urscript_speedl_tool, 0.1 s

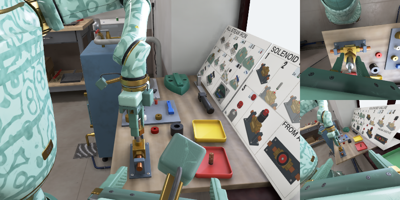R 10 229 218, 16 36 92, 98 4 -19, 110. L -51 350 537, -1 100 -1, 27 1 96, 35. Camera 465, -2 45 90, 100 5 0

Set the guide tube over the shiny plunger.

speedl(in_tool([0.000, 0.000, 0.000, 0.00, 0.00, 0.00]), a=5) # right
rq_move(0) # right
speedl(in_tool([0.004, -0.004, 0.022, 0.00, 0.00, 0.00]), a=5) # left
rq_move(197) # left
